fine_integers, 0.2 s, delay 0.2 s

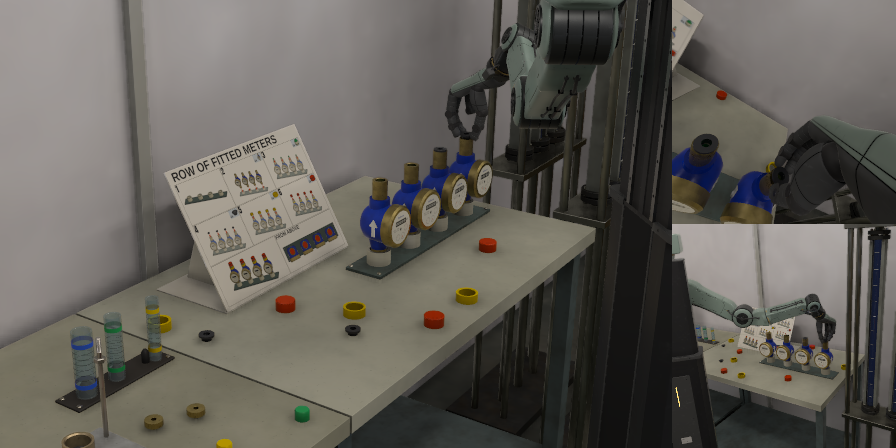R 12 -763 215, 0 -2 -100, 56 -83 2, 25, tips 19 33 149, 31 77 150, 8 77 149, -13 51 67. Base. Camera 752 1593 941, -17 -92 -37, -98 18 0
1164,-76345,21534,29861,9225,-22,2505,1947,3277,14876,3051,7697,15018,824,7685,14919,-1335,5147,6703,0,0,0

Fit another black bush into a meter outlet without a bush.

1155,-76364,21942,29882,9229,-4,3676,1947,2777,14876,3056,8363,15023,825,8341,15009,-1336,4848,7520,0,0,4
